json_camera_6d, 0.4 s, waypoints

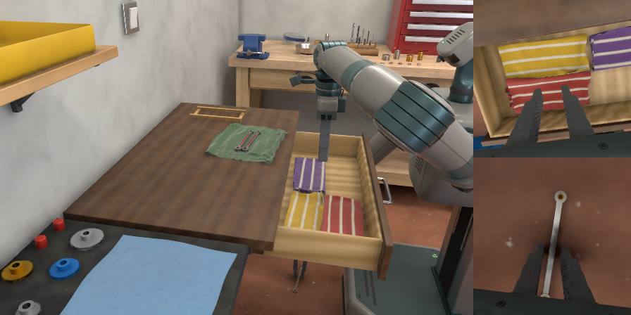R 294 557 1822, -4 93 36, -95 -15 29, 26. L 233 -10 1036, 2 91 42, 22 -42 88, 30. Base. Camera 1333, 1 -89 -45
{"right": {"position": [0.294, 0.557, 1.822], "rotation": [-0.320, 0.333, -0.887, -0.947, -0.148, 0.286], "gripper": 0.026}, "left": {"position": [0.233, -0.010, 1.036], "rotation": [-0.975, -0.075, 0.207, 0.220, -0.418, 0.881], "gripper": 0.030}, "base": [0.000, 0.000, 0.000]}

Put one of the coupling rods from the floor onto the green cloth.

{"right": {"position": [0.293, 0.568, 1.826], "rotation": [-0.320, 0.337, -0.886, -0.947, -0.149, 0.285], "gripper": 0.021}, "left": {"position": [0.233, -0.010, 1.036], "rotation": [-0.975, -0.074, 0.209, 0.220, -0.427, 0.877], "gripper": 0.030}, "base": [0.000, 0.000, 0.000]}
